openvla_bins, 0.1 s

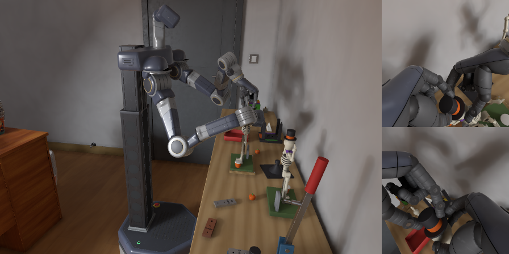R 273 -49 1246, -24 7 97, 97 -8 24, 30, tips 15 23 124, 25 68 125, 6 66 125, -10 43 56, -22 42 51. L 271 -94 1233, -1 95 32, -97 -9 24, 9, tips 6 -30 125, 26 -63 126, 7 -45 70, -10 -41 62, -21 -40 56. Base. Camera 648, 1 -94 -35

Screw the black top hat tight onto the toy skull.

128 128 128 128 128 128 40 128 128 128 128 128 128 128 128 128 128 128 128 128 128 128 128 128 128 128 128 128 0 125 131 129 130 125 130 128 128 128 128 128 128 128 128 128 128 128 128
